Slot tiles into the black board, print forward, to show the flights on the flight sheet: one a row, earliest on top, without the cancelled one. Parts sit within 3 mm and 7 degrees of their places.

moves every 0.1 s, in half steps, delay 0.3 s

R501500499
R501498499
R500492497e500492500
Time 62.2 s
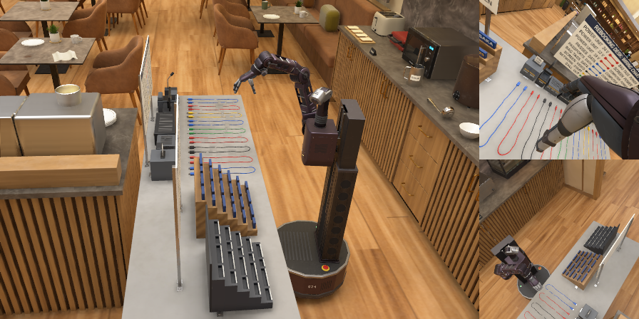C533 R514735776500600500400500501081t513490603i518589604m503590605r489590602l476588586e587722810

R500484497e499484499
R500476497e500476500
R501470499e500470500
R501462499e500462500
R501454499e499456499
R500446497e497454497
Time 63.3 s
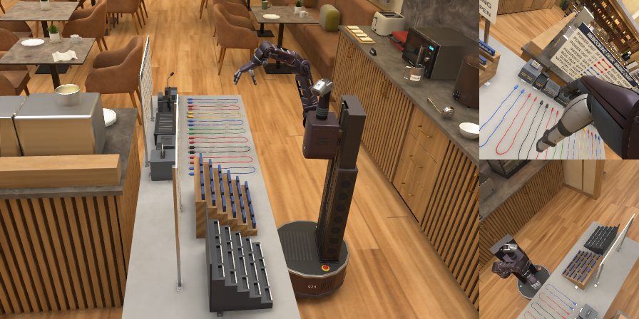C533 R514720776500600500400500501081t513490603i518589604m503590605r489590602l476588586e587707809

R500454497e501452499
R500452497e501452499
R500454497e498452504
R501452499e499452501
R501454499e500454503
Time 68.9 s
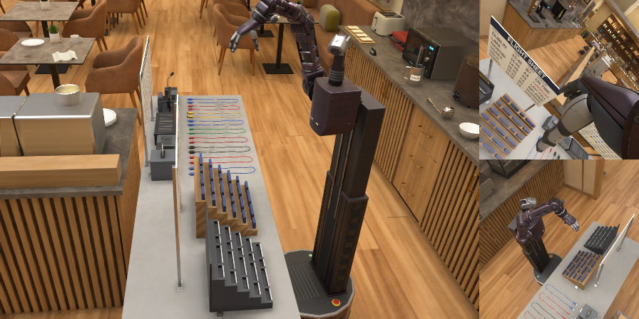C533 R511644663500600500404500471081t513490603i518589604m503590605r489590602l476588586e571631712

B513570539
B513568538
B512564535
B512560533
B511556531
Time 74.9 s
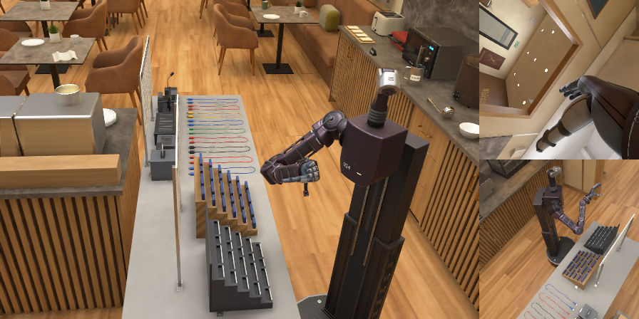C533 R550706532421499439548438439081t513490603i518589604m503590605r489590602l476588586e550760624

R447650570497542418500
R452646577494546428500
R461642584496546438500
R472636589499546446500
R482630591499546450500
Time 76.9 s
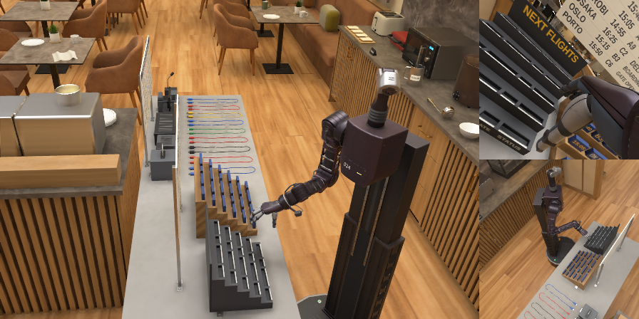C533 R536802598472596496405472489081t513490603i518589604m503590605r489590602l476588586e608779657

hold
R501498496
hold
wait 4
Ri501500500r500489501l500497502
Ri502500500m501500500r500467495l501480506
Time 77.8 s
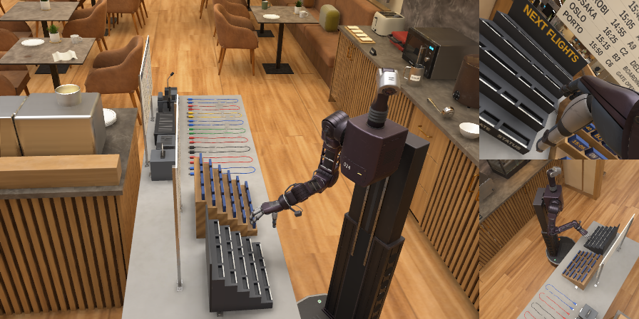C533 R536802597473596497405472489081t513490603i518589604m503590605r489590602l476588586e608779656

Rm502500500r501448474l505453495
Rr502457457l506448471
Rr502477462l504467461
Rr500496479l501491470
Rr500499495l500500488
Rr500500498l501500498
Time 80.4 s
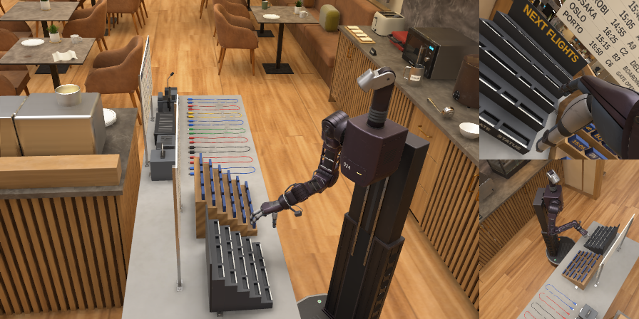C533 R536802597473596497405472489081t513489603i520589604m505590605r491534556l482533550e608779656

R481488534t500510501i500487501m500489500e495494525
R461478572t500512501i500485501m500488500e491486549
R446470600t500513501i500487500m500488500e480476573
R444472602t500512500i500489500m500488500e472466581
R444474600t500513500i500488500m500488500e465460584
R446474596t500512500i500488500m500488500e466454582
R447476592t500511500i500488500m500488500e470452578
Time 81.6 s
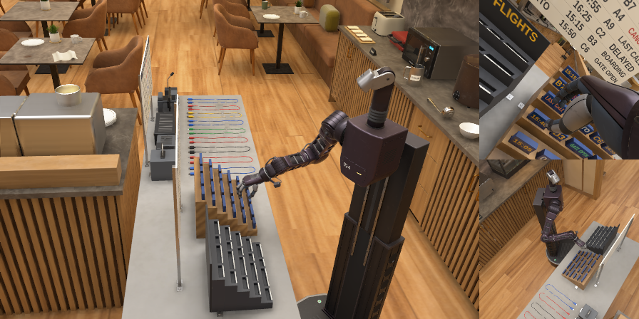C533 R514792636473596496405472489025t513520605i520558605m505558605r491534556l482533550e598763686

R446486582t500501500i500499500m500499500r500499500l500501500
R448486582t500508498i500496499m500496499r500500499l500500499
R448488580t499498501i500502501m500502501r500500501l500500501
R448488578i500502500
R447490574
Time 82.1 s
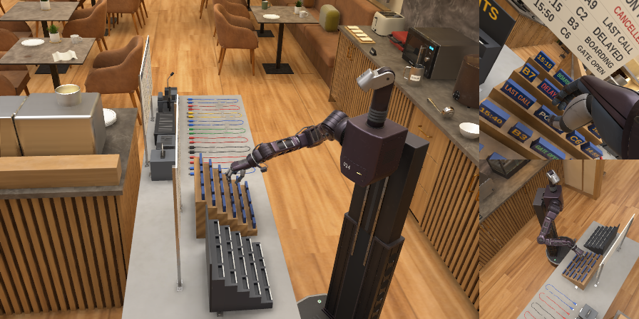C533 R501788657473596496405473489017t513525604i520554605m505554605r492533555l482533550e592751697

R449492574
R451494572e460442520
R453496569r500500499l500500499
R455494565
R456496561
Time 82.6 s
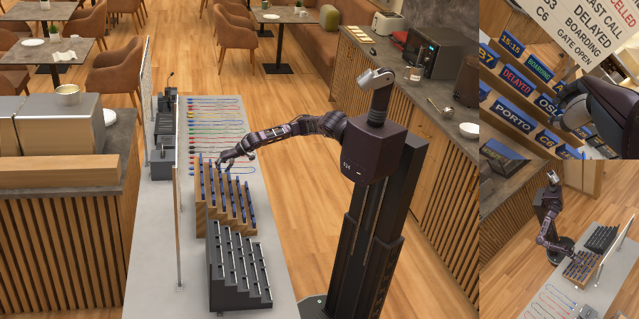C533 R489786675473596496405472489020t512523605i520556605m505556605r492534556l482533551e585739703

R460496557502500500500
R463496550e449442497
R466496544e449454491
R474498535e457464488
R482496522e473478491
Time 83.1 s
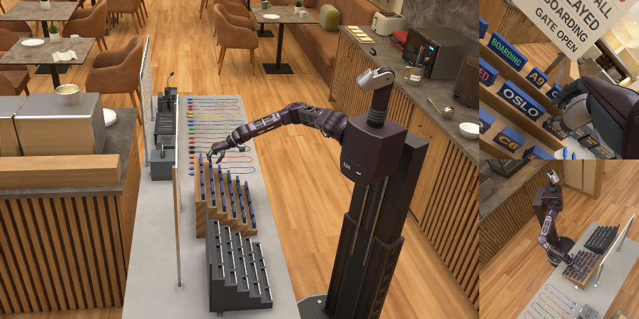C533 R478786690473596496405473488020t512523605i520556605m505556605r492534555l482533550e573724705

Re487490495
hold
hold
hold
hold
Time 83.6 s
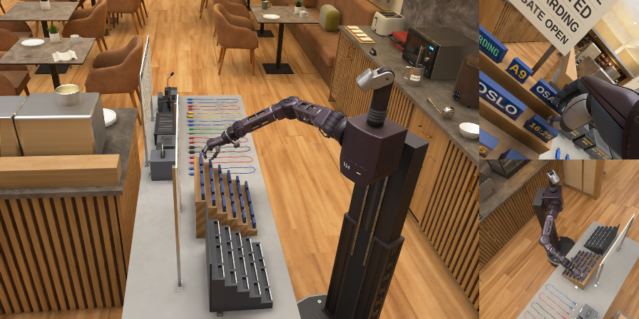C533 R474785696473596497405473488020t512523605i520556605m505556605r492534555l482533550e568720703

R503498494
R505498493
hold
hold
hold
R503514492e498510496
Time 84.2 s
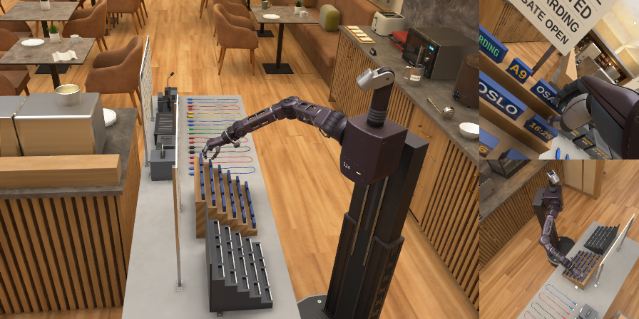C533 R474785696473596497404473488020t512523605i520556605m505556605r492534555l482533550e568720704

R505530487e497524492
R503542488e499536488
R503540490e499540486
R503536494
R503528494
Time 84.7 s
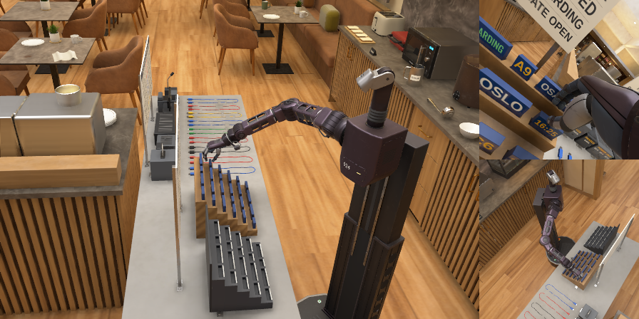C533 R475790695473596497405473488020t512523605i520556605m505556605r492534555l482533550e568724702

R504516496
R504508496500500500500
R500504496
hold
Rm500503501
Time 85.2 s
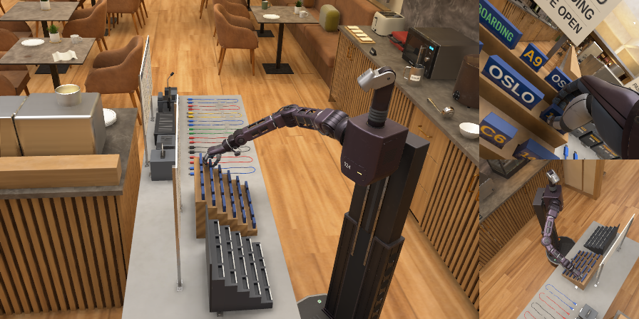C533 R475796694472596497405472488019t512523605i520556605m505554605r492534555l482533550e568729700

Rm500504501
R498498504
R496498519m500504501
R496498523m500505501
hold
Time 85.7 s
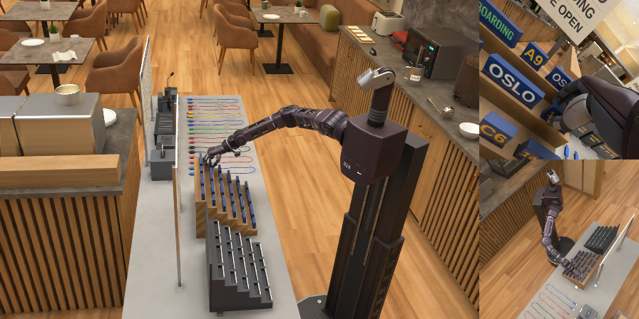C533 R475796695472596497405472488019t512523605i520556605m505554605r492534555l482533550e568730700

hold
Rm500506501
hold
Rt500506499i500496500m500499501
Rt500506500m500497501
Rt500506500m500496501
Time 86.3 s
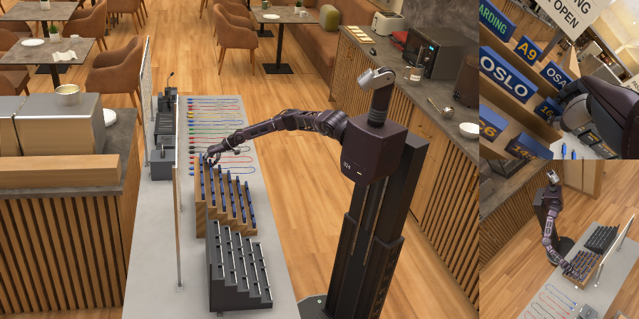C533 R475796698472596497405472488019t512523605i520556605m505554605r492534555l482533550e569733699

Rt501500500i500496500m500495500
Rt500500499i500496500m500494499
Ri500496500m500494499
Ri500495500m500500499
Ri500495500m500501500
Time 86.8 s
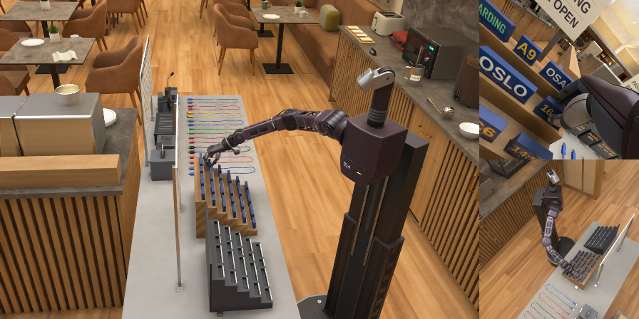C533 R474796698472596497405472488012t513525605i520550605m505549606r492534555l482533550e569733699

Rt500501500i500495500
Rt501505499i499499499m500497499
Rt501510497i499497498m500495498r500500498l501500499
Rt501512497m500495498l501500498
R502494498i499496498r500500497
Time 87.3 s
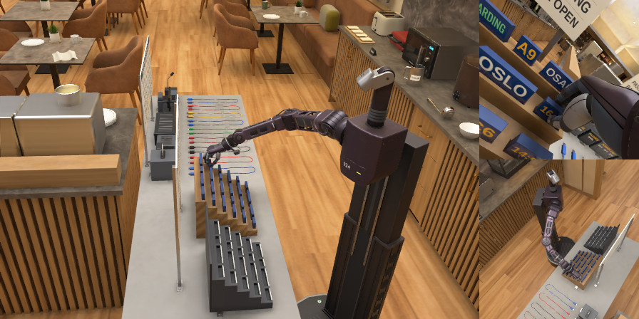C533 R474796698472596497405472488011t512524605i520546606m505548605r492534555l482533550e569733699

R502480496t501510498l501500498e497476508
R506462495t501509498r500500498l501500498e498454518
R517448488500500500500r500500498e509438527
R532444481r500500498l500500498e535458530
R546454457e559506526
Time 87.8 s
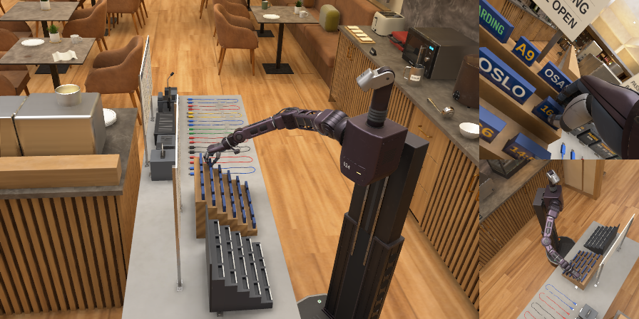C533 R474793698472596497405472488009t513526605i520547605m506547605r492534552l483533547e568728701

R554468436498500500500r500500498l500500498e572550515
R552484416e564568499
R548502402e549574485
R545518391e535576474
R544524385498500498500r500501499l500501499
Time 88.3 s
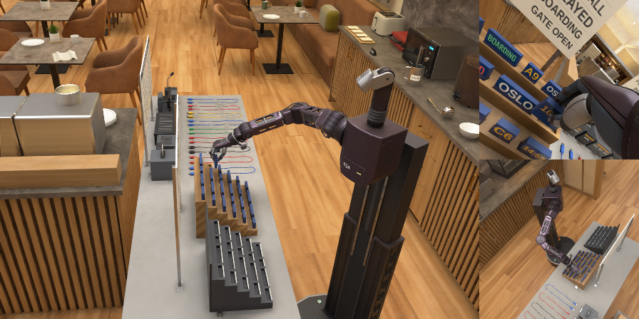C533 R484784688473596496405472489009t513526605i519547605m506547605r492533549l482533544e582731706

R544524385
R544524385
R544526387498498498500
R544526387496498498500t500509497m499496498r500501499l500501499
R544526387
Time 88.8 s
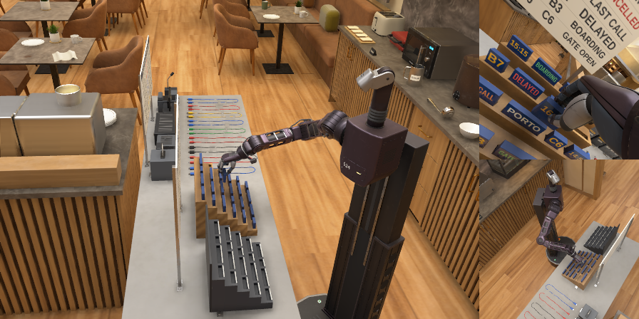C533 R495789662473596495404473489009t513526605i519547605m506547605r492534548l482534543e589750697

R544524387496500498500
R544524387e509556435
R546524387498500496500m500496499r499501499
R547524389498498498500
R546524387496498498500
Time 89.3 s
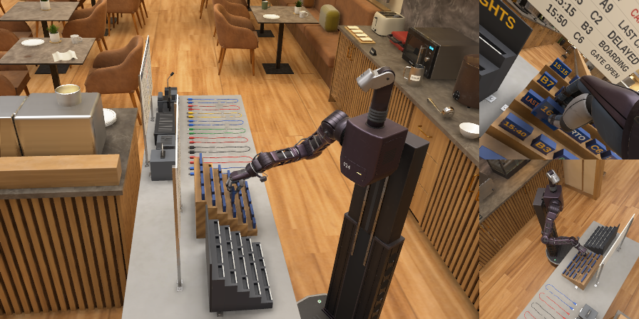C533 R505795636474596493404473490008t512526604i519547605m505547605r492535547l482535542e592766683

R544526387
R544524387498500498500
R545524389498500498500
R546524387e514524420
R546526387496500498500e493516438
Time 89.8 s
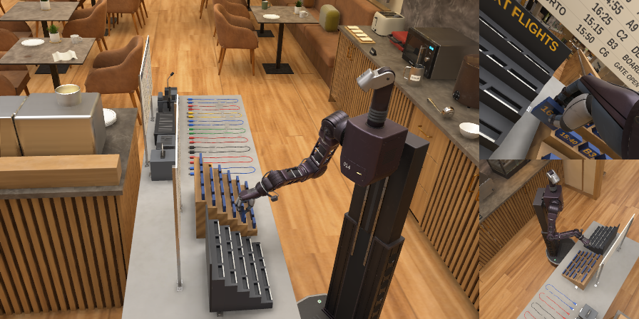C533 R516801609475596491404474490008t512526604i519547605m505547605r491536547l482535542e597777663

R545526389e490512441
R545526389e502510427
R546524387498498498500
R546524387
R546524387496498498500e511500416
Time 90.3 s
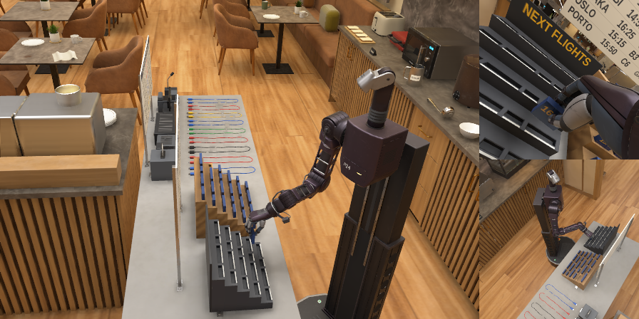C533 R526807583476596489404475491008t512526604i519547605m505547605r491536547l482535542e598781645

R547524389496500498500e486496429
R547524389496500496500e461492438
R541528391e447486435
R531542394e440480430
R521550409e444474429
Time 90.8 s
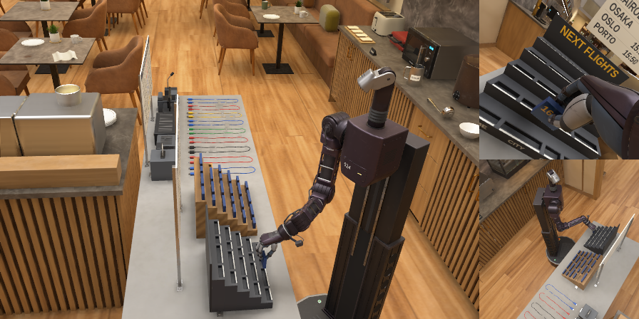C533 R537813556477596486403476491008t512526604i519547605m505547605r491536547l482535542e598781626

R507554435e454476443
R500544462m499495498e468480461
R496526484i500497500e482490482
R500508496
hold
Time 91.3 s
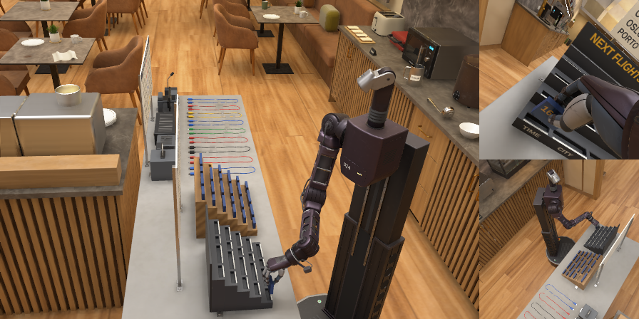C533 R541824537478597487403476491008t512526604i519547605m505547605r491536547l482535542e586776612

hold
R502500500
hold
hold
R500502502
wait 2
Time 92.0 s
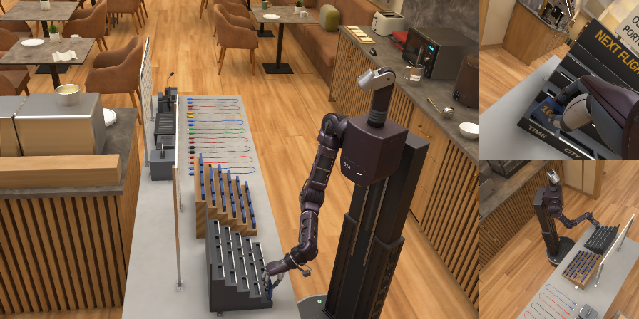C533 R541825536478597486403477491008t512526604i520547606m505547605r491536547l482535542e585776611

R500498500
hold
Ri499496498
R500504500500500502500
R496508500500498504500e488498501
R494512501500496504500e482496502
R494512503e482496504
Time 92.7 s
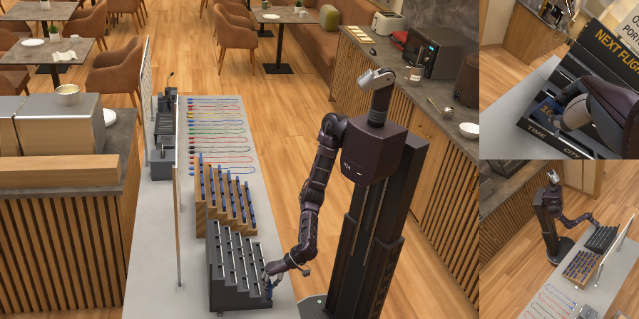C533 R541826537478597486403477491008t512526604i520547605m505546605r491536547l482535542e585776611

R499512506e490498503
R501512506e494500503
R502514500508500499500e495494488
R503520490520500502500e492484461
R503516486523500504500t500505499i500498499m500498499e491478451
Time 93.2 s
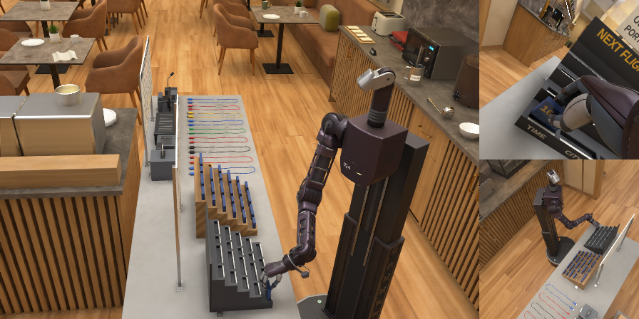C533 R540828538477596486404475489008t512526604i520547605m505546605r491536547l482535542e582775612

R501510492514500503500t499500500i500500501m500499500
Rt500498500i500502500m500502500
Rt500496500i500504500m500504500
Rt500495500i500505500m500505500
Rt500497500i500505500m500505500
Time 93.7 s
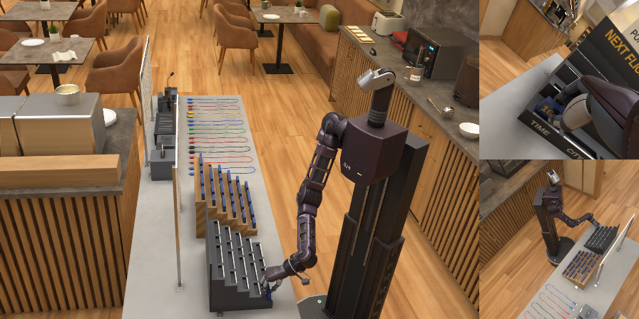C533 R540832536475597497404475486010t512525604i520548606m505547605r491536547l482535542e581772605

R502500498t500501500i500505500m500505500r500498502l500500502
Rm500505500r500497503l500499502
Rm500505500l500499502
Rm500505501r500500502
Rm501505501l500500501
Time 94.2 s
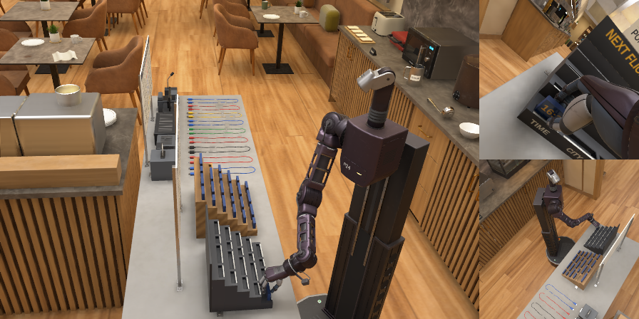C533 R540832537476597497404475486019t512521604i520554605m505552605r491535548l482535543e581772605

Rm501506502
Rr500501501l501500501
hold
Rm500506501
R498496498l500500501
R500478500m500507501e487500509
R500456504500500502500e480502518
R505444514e489510533
R507442529m500498500r500500502l500500501e507520546
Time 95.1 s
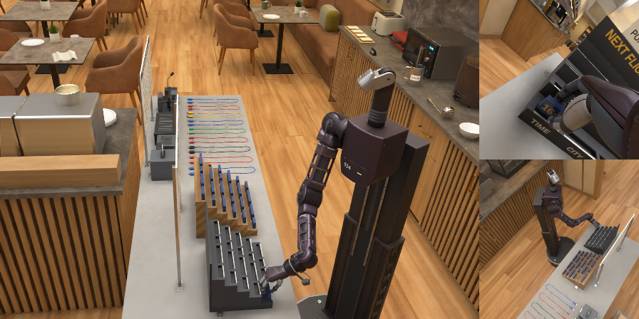C533 R540831536476597497404475486020t512523604i520556606m505555605r491534551l482534546e581772606

R496448559m500496500r500499502e519530568
R477454589t501500500r500499503l500500501e520532590
R461460605m500497500r500500502l500500501e518528597
R449464608r500500502l500500501e522520590
R443466607l500500501e517512585
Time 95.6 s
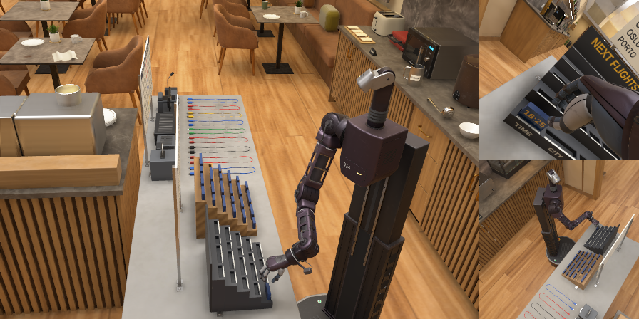C533 R540819544475597496404475486021t512523604i520556606m505557606r491534553l482534547e581777619

R443466605e512506579
R442466603e519504570
R442464603500502502500l501499502e530504557
R444466602e535504547
R446464602l501500501e521500548
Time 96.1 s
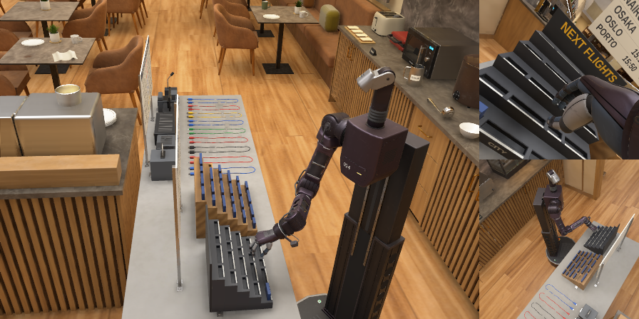C533 R528810569475597496404475486020t513523604i520556606m505555606r492534555l481534549e585780639

R445466604l501500500
R443464605
R442466603
R444464600
R446466600500502502500
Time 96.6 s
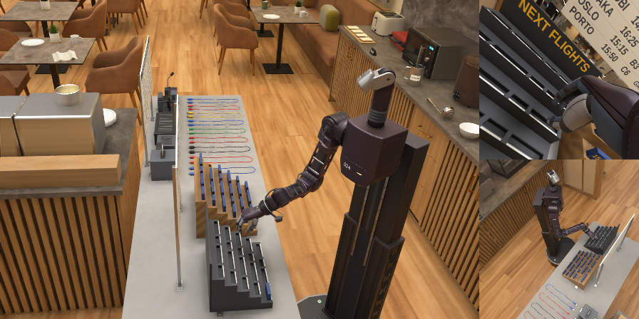C533 R514802594475597496404474487020t513523604i520556606m505555606r492534555l482533550e587779654

R444464602e470454580
R444464602e470448580
R444464602
R444464602
R442464603
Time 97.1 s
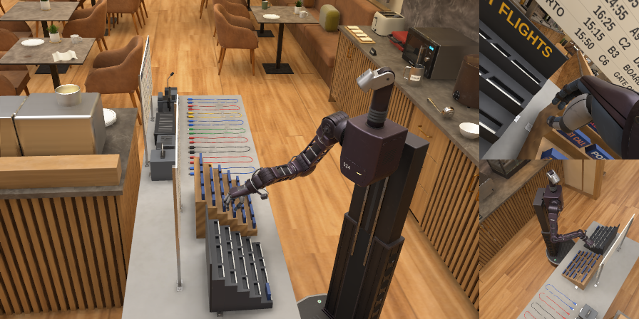C533 R500794619474596496404474488020t513523604i520556606m505555606r492534555l483533550e581769672

R444464600
R444464600500502502500
R444464602
R444464602
R444464602
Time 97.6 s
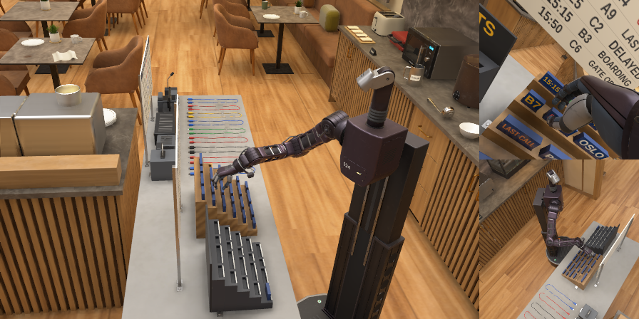C533 R487785643474596496404474488020t513523604i520556606m505555606r492534555l483533550e575756687

R444464602
R444464602
R446468600
R457494603
R469524604
